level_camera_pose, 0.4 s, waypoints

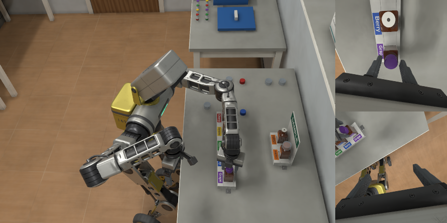R -58 1144 674, 0 100 0, -38 0 -93, 110. L 176 1357 793, 0 100 0, 94 0 -35, 46. Base. Camera 1469, -6 76 64, 100 8 0
R485786419500600500462500407110 L544839448500600500594500465046 B500500500

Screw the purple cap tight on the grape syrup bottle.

R485786418 L544839448500600500586500551046
